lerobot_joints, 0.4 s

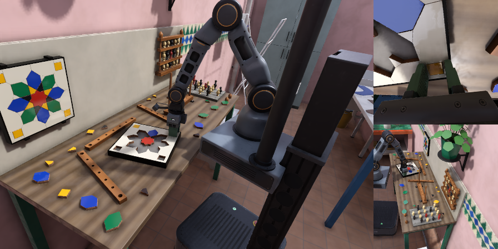R joints -30 29 132 1 19 1, 346 164 37, 0 1 -100, 47 -88 0, 33. Torso joints 510. Base. Camera -200 799 561, 52 -69 -50, -76 -64 10
{"j1.pos": -29.8, "j2.pos": 28.8, "j3.pos": 131.8, "j4.pos": 0.6, "j5.pos": 19.0, "j6.pos": 1.4, "grip.pos": 35, "t1.pos": 510.0, "forward.pos": 0.0, "left.pos": 0.0, "turn_left.pos": 0.0}

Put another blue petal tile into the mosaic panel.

{"j1.pos": -28.8, "j2.pos": 26.7, "j3.pos": 133.0, "j4.pos": 0.5, "j5.pos": 19.9, "j6.pos": 1.9, "grip.pos": 35, "t1.pos": 510.0, "forward.pos": 0.0, "left.pos": 0.0, "turn_left.pos": 0.0}
